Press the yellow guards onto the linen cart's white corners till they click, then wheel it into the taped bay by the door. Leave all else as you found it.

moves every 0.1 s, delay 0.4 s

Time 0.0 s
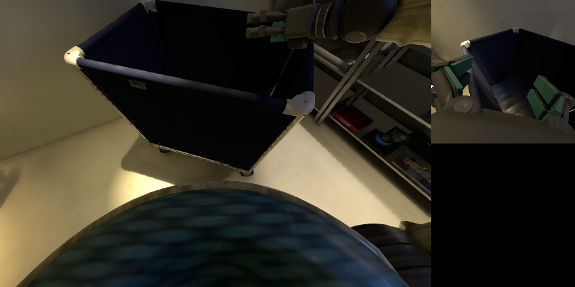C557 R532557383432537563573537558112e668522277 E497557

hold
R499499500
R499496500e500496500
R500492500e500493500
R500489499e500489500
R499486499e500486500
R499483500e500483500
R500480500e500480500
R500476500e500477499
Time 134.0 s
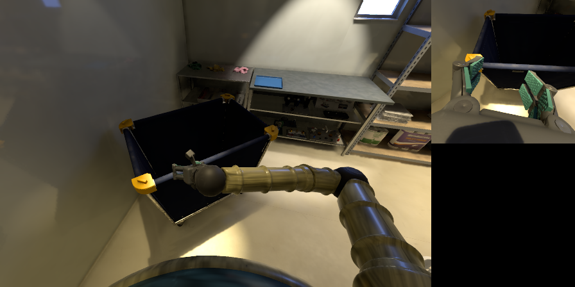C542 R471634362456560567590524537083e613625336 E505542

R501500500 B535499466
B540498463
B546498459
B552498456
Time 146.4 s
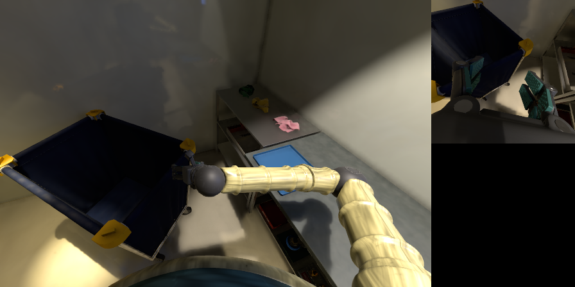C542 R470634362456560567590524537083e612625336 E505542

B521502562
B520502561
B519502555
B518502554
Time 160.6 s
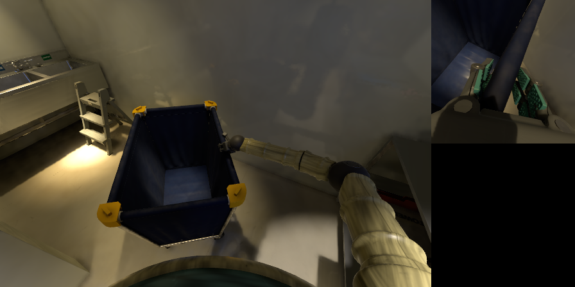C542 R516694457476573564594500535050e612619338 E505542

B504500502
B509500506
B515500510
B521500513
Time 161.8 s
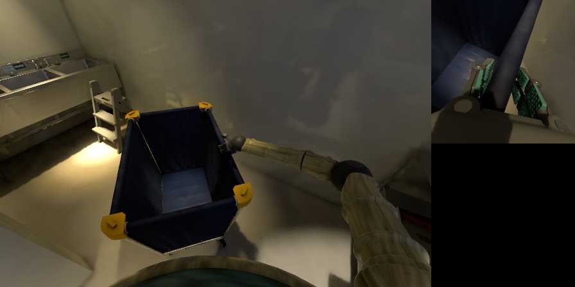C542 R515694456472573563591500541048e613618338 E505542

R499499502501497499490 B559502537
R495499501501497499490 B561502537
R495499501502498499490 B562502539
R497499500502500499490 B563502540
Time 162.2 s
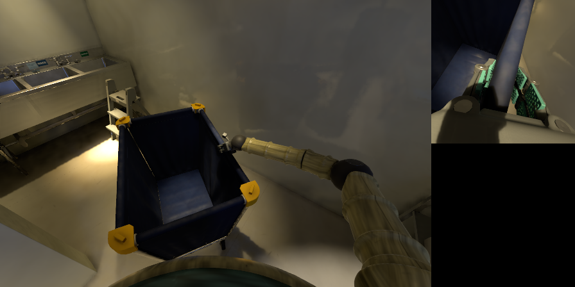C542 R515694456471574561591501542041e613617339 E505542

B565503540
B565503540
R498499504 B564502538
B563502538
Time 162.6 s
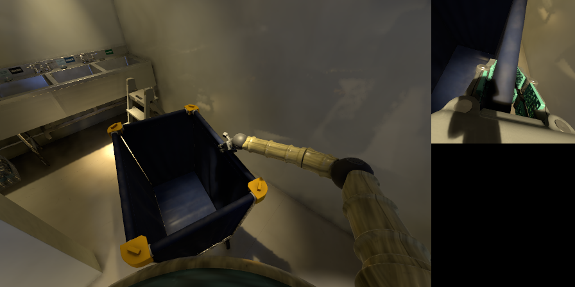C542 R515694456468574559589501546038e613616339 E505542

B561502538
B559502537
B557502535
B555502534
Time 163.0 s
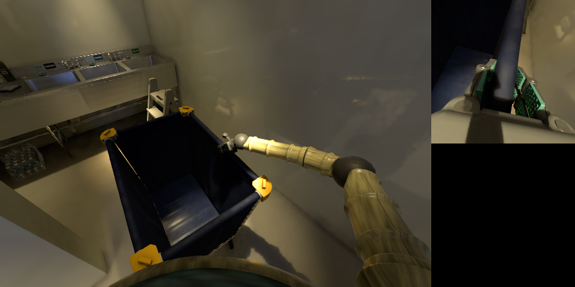C542 R514694455464574557585501553038e614614339 E505542

B552502532
B548502530
B544502527
B539501523
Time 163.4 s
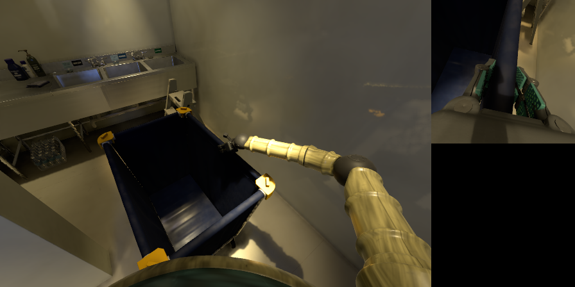C542 R515694456464573558585501553041e614613339 E505542

B535501520
B529501518
R502499500 B524501514
R502499499 B519501511
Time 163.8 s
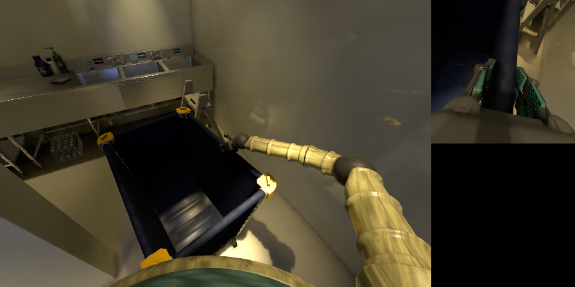C542 R516694456463573558585501552041e614613339 E505542

B513501507
B507501504
hold
hold
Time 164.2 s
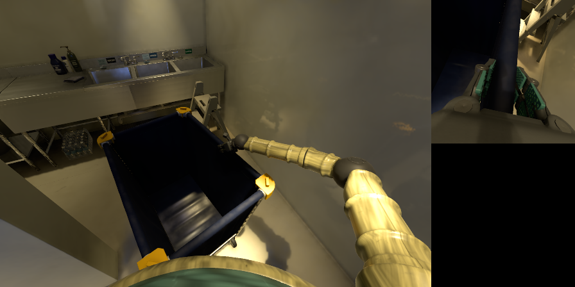C542 R515694455464572559585501552041e614615338 E505542

hold
hold
R500500500500500500500 B500500500
R499500500
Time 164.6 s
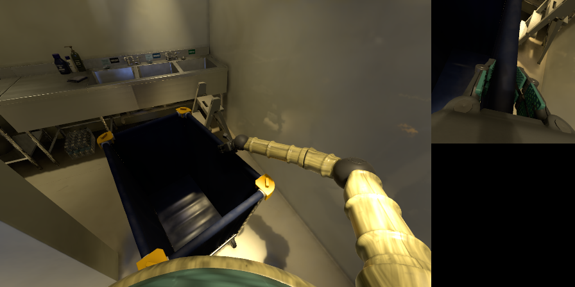C542 R515694455464572559585501552040e615615338 E505542

hold
hold
B503500502
B506500504
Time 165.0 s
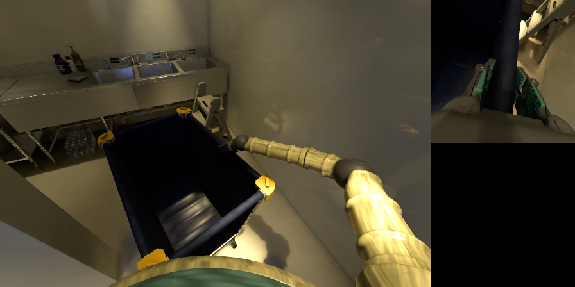C542 R515694455463572558585501553040e615615338 E505542

B509500505
B512500506
B515500507
B517500509
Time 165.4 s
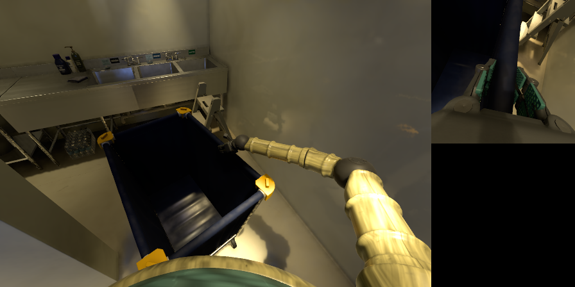C542 R515694455463572559585501553040e615615339 E505542

B520500511
B523500512
B526500514
B529500516
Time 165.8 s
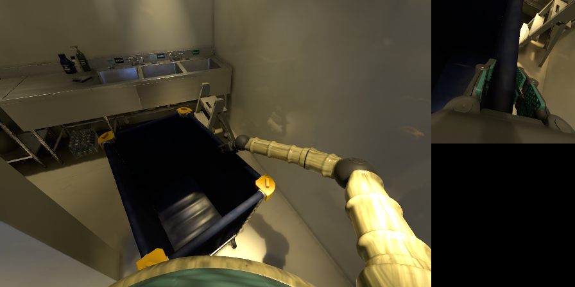C542 R516694455463572559585501553040e615615338 E505542

B531500518
B533500520
R494500499 B537501522
B539501524
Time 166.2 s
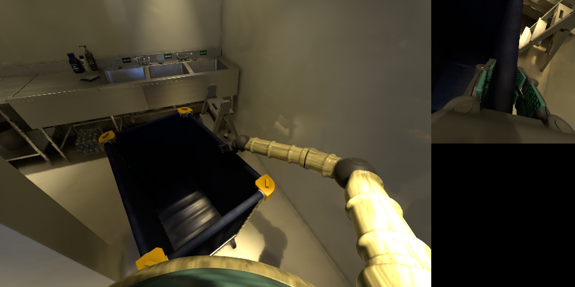C542 R516694455463572559585501553040e615615338 E505542

B541501524
B544501526
B545501527
B548501529
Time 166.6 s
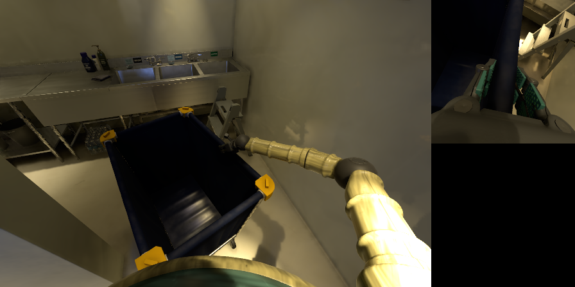C542 R516694456463572559585501552039e614615342 E505542

B550501530
B552502531
B554502533
B555502532
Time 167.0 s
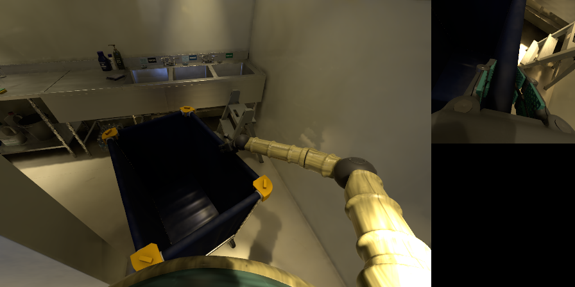C542 R516694456464572559585500552038e615615338 E505542

B556502533
B558502535
B560502535
B561502536
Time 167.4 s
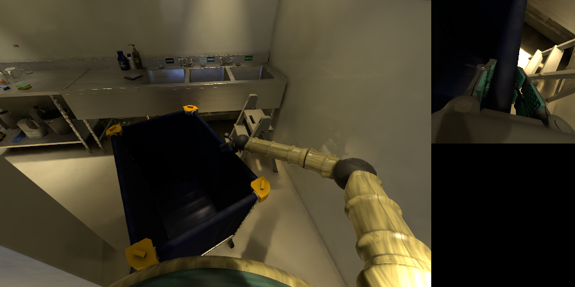C542 R516694456466572561588501548038e613616342 E505542

B563502538
B563503538
R488500493 B563503538
B564503537
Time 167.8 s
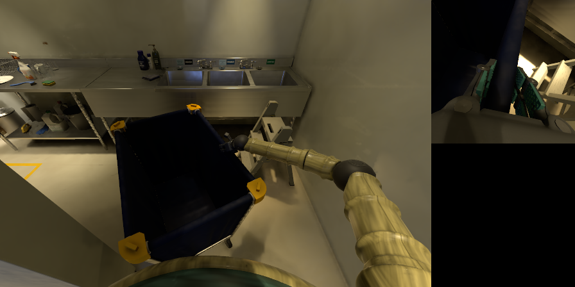C542 R516694456467571562589503545038e614617337 E505542

B566503537
B566503538
B566503538
B567503538
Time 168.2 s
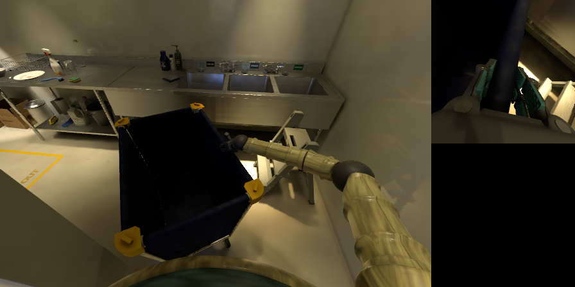C542 R517694457470572563591501542039e613618337 E505542

B567502538
B567502538
B567503539
B567503539
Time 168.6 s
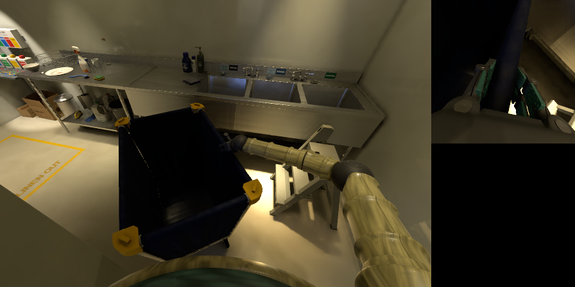C542 R516694457469572563590501543040e612618343 E505542

B566502537
B566502537
B565502538
B564502538
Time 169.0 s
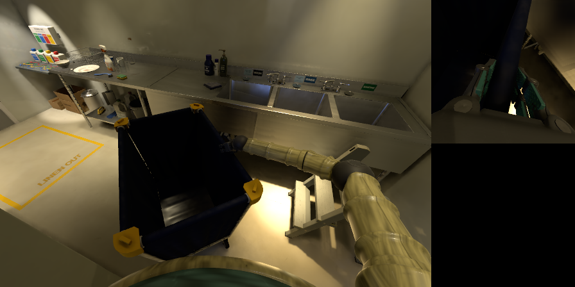C542 R516694457469571563590501544040e614618337 E505542

B563502537
B564502537
B562502537
B560502536
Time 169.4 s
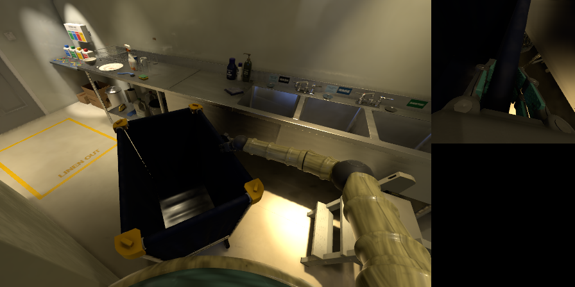C542 R516694456468571563589501545039e612618342 E505542

B560502535
B558502534
B556502533
B555502532
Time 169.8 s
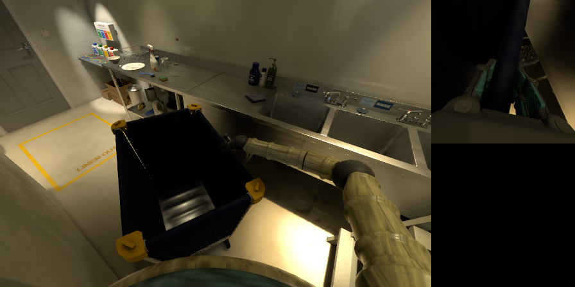C542 R516694456467571562589501546039e613617342 E505542

B553502531
B550502529
B549502527
B546501526
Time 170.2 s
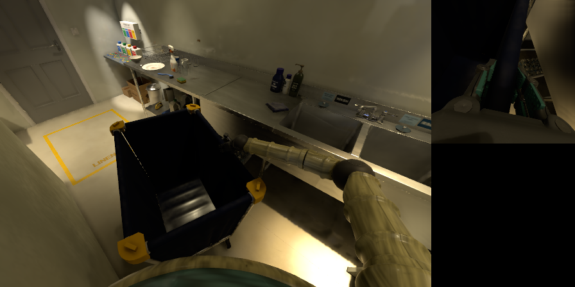C542 R516694456466572561588502547038e614617338 E505542

B545501525
B542501524
B540501522
B538501521
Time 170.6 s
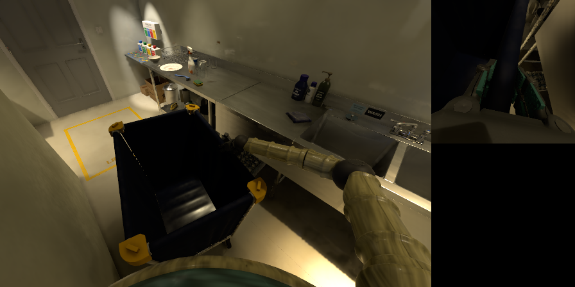C542 R516694456466572560588503547038e614617338 E505542

B535501520
R495499496 B532501518
R496499495 B530501516
B528501514
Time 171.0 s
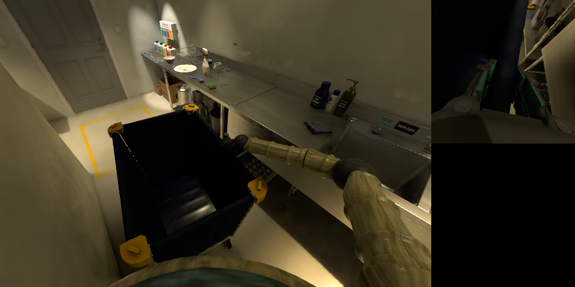C542 R515694456465572560588503548038e614616338 E505542

B525500512
B522500510
B519500510
B516500510
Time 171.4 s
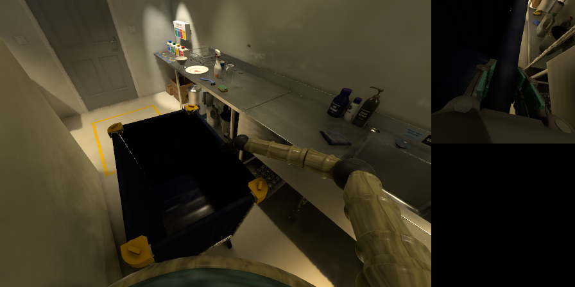C542 R516694456465572560588503548038e615616338 E505542

R497499498 B513500508
B510500507
B508500506
B505500505
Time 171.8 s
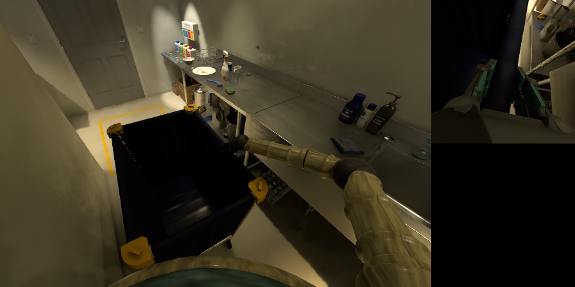C542 R516694455465572560587503549038e615616338 E505542

hold
hold
hold
R499499499500500500500 B500500500
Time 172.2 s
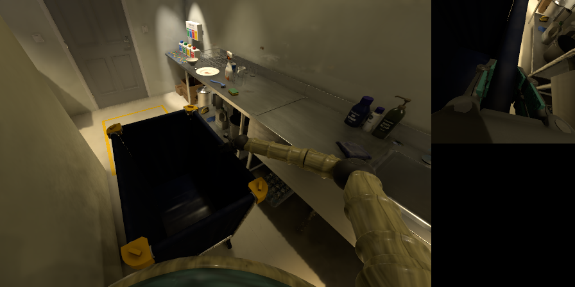C542 R515694455464572560587503549038e615616338 E505542

hold
R500499499
R502499499 B500500501
R503499499 B500500503
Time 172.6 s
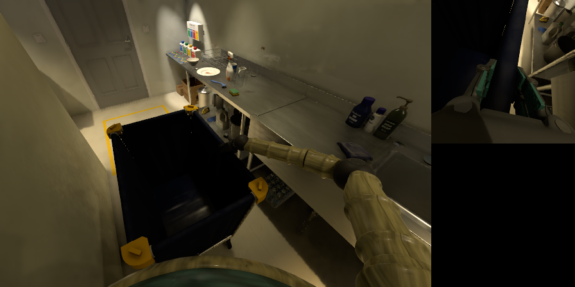C542 R515694456465572560587503548038e615616338 E505542

R504499499500500500500 B500500505
R505499499500500500500 B500500506
R505499499500500500500 B500500508
R506499499500500500500 B500500510
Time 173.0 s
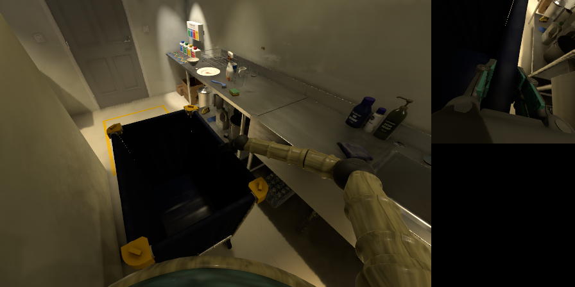C542 R516694456465572560587503548038e615616338 E505542

R507499498500500500500 B500500512
R508499496500500500500 B500500513
R510499495500500500500 B500500515
R514499495500500500500 B500500516
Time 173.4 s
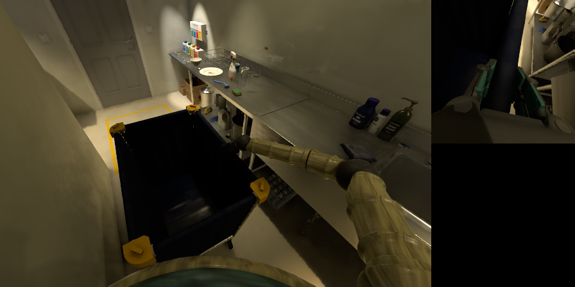C542 R519694456466572560588503547038e617616337 E505542

R517499495500500500500 B500500517
R521499494500500500500e516499490 B500500518
R523499493500500500500e517499489 B500500519
R525499493500500500500e518496488 B500500520
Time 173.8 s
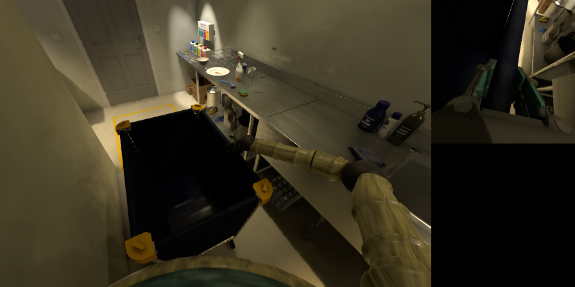C542 R526694455468572562590503543038e621616334 E505542

R526499492500500500500e518495488 B500500520
R527499491500500500500e519495487 B500500522
R528498491499500499500e519494487 B500500523
R528498490499500499500 B499500523
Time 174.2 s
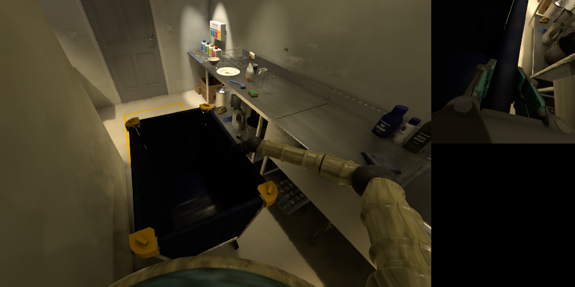C542 R538694453472572564593503537038e628616329 E505542

R529499489500500500500 B499500523
R531499487500500500500 B500500524
R532498487499500500500 B500500524
R532498487499499499500 B500500524
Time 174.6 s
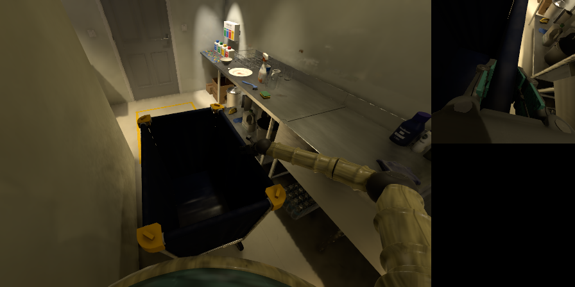C542 R551694451476572565595503532038e636616323 E505542

R532498486499499500500e520493481 B500500523
R533498485499499500500 B500500523
R533498484500500500500 B500500524
R532498484499499500500 B500500523
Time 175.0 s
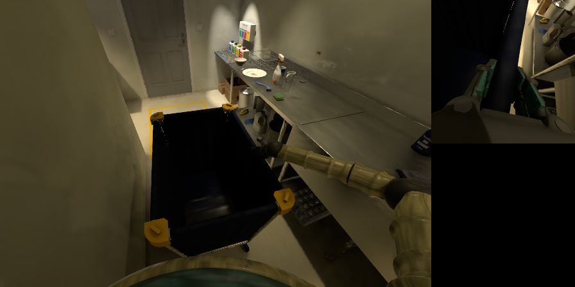C542 R567694446481572567597503524038e645614315 E505542

R532498484499499499500 B500500522
R531498483499499499500 B500500522
R531498483500500500500e517493478 B500500521
R530499483500499500500e516493478 B500500520
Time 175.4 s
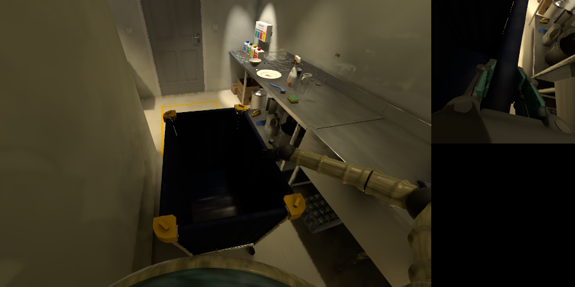C542 R584694440486572568598503517038e653613305 E505542

R530498483499499500500e515491480 B500500519
R529498483499499500500 B500500518
R528498483499499500500 B500500516
R527498483499499499500 B500500515
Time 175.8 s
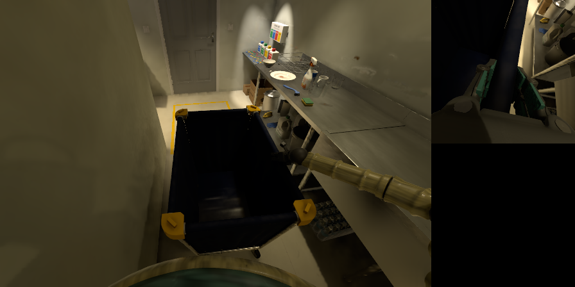C542 R599694434491572569599503510038e660611296 E505542

R527498484499499500500 B500500514
R525498485499499500500 B500500513
R524498486499499500500 B500500511
R522498488499499499500 B500500510
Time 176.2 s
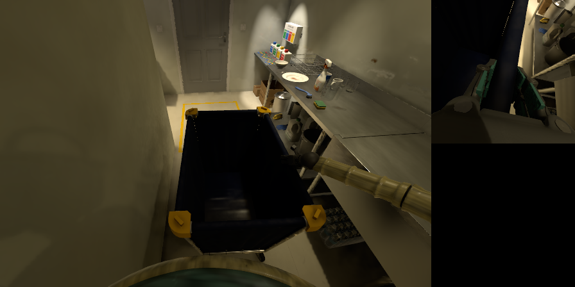C542 R612694427495572570600503505038e666609287 E505542

R520498489500499499500 B500500508
R517498491500499500500 B500500507
R515498492500499500500 B500500505
R512498495500499500500 B500500504
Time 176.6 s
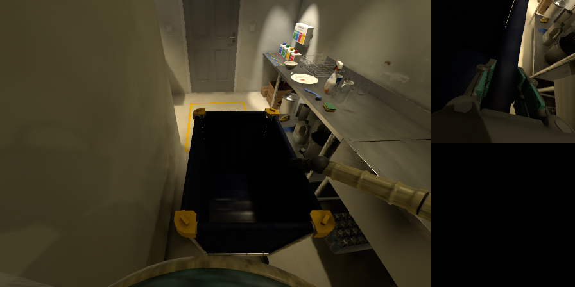C542 R621694421497572570600503501038e670607280 E505542

R510498495
R509498496499499500500e503498493
R509498496
R508498497
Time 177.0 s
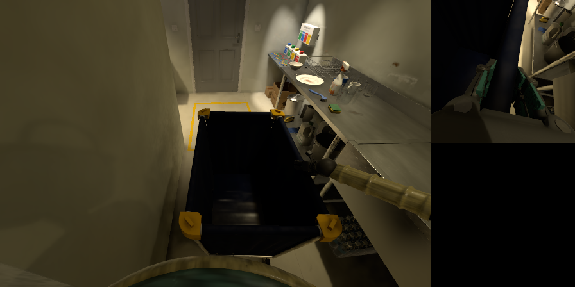C542 R628694417499572570600503499038e673605275 E505542

R506498499500500500500
hold
R503498500
hold
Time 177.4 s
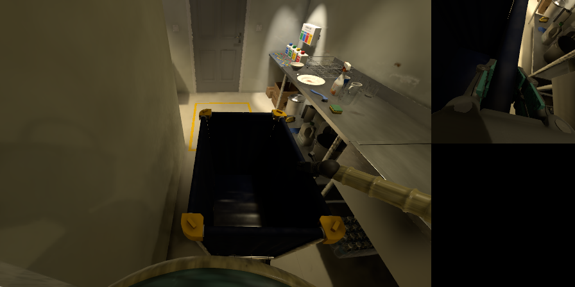C542 R630694415499572570600503499038e674605273 E505542

hold
R500499500500500500500
B502500500
B505500500
R500499501 B508500501
B511500501
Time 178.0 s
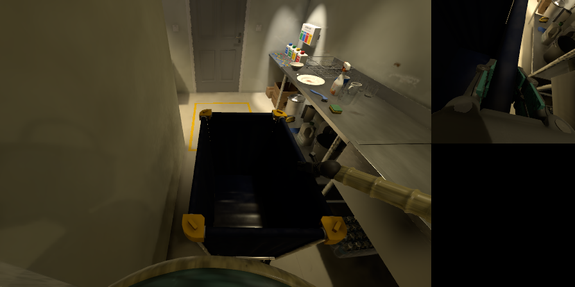C542 R631695415499572570600503499038e674605272 E505542

B514500500
B517500500
B521500500
B524500500
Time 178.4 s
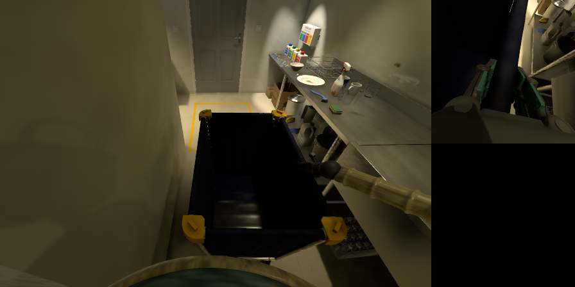C542 R631695414498571570600503499038e674605273 E505542

B526500501
B529500501
B533500500
B535500500
